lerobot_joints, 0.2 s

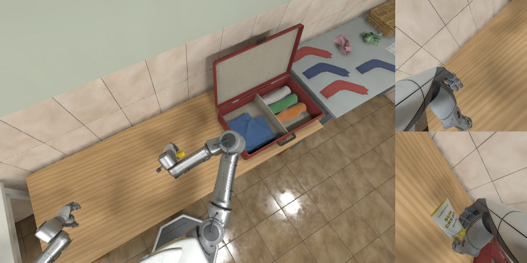R joints 97 66 -108 135 55 -80 87, 552 -246 224, -16 -38 -91, 98 0 -18, 39, tips 14 21 134, 25 77 136, 7 75 136, -11 70 132. L joints 79 102 -95 140 64 -51 58, 483 378 232, -20 3 -98, -97 14 21, 74, tips 11 -6 134, 24 -96 135, 7 -96 135, -11 -96 131. Torso joints 743. Base. Camera 156 -177 1459, 35 -19 -92, -47 -88 1
{"right_j1.pos": 96.5, "right_j2.pos": 65.7, "right_j3.pos": -108.1, "right_j4.pos": 135.1, "right_j5.pos": 55.3, "right_j6.pos": -79.7, "right_j7.pos": 87.4, "right_grip.pos": 37, "right_thumb_x.pos": 13.7, "right_thumb_y.pos": 21.1, "right_thumb_z.pos": 134.1, "right_index_x.pos": 24.9, "right_index_y.pos": 77.3, "right_index_z.pos": 135.5, "right_middle_x.pos": 6.6, "right_middle_y.pos": 74.8, "right_middle_z.pos": 136.0, "right_ring_x.pos": -10.9, "right_ring_y.pos": 70.5, "right_ring_z.pos": 131.7, "left_j1.pos": 79.2, "left_j2.pos": 101.5, "left_j3.pos": -95.0, "left_j4.pos": 139.9, "left_j5.pos": 64.1, "left_j6.pos": -50.7, "left_j7.pos": 58.0, "left_grip.pos": 71, "left_thumb_x.pos": 11.3, "left_thumb_y.pos": -6.1, "left_thumb_z.pos": 133.8, "left_index_x.pos": 24.4, "left_index_y.pos": -96.1, "left_index_z.pos": 135.1, "left_middle_x.pos": 6.5, "left_middle_y.pos": -96.1, "left_middle_z.pos": 134.9, "left_ring_x.pos": -11.4, "left_ring_y.pos": -96.2, "left_ring_z.pos": 131.2, "t1.pos": 743.0, "forward.pos": 0.0, "left.pos": 0.0, "turn_left.pos": 0.0}

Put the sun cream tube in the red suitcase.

{"right_j1.pos": 96.5, "right_j2.pos": 65.8, "right_j3.pos": -108.1, "right_j4.pos": 135.1, "right_j5.pos": 55.3, "right_j6.pos": -79.7, "right_j7.pos": 87.4, "right_grip.pos": 23, "right_thumb_x.pos": 13.7, "right_thumb_y.pos": 31.9, "right_thumb_z.pos": 132.3, "right_index_x.pos": 24.2, "right_index_y.pos": 69.9, "right_index_z.pos": 134.6, "right_middle_x.pos": 6.5, "right_middle_y.pos": 71.8, "right_middle_z.pos": 134.6, "right_ring_x.pos": -10.9, "right_ring_y.pos": 70.4, "right_ring_z.pos": 131.7, "left_j1.pos": 79.2, "left_j2.pos": 101.5, "left_j3.pos": -95.0, "left_j4.pos": 139.9, "left_j5.pos": 64.1, "left_j6.pos": -50.7, "left_j7.pos": 58.1, "left_grip.pos": 71, "left_thumb_x.pos": 11.0, "left_thumb_y.pos": -5.7, "left_thumb_z.pos": 133.6, "left_index_x.pos": 24.6, "left_index_y.pos": -96.2, "left_index_z.pos": 134.7, "left_middle_x.pos": 7.2, "left_middle_y.pos": -96.0, "left_middle_z.pos": 135.0, "left_ring_x.pos": -11.3, "left_ring_y.pos": -96.7, "left_ring_z.pos": 131.7, "t1.pos": 743.1, "forward.pos": -4.3, "left.pos": -46.8, "turn_left.pos": 0.1}
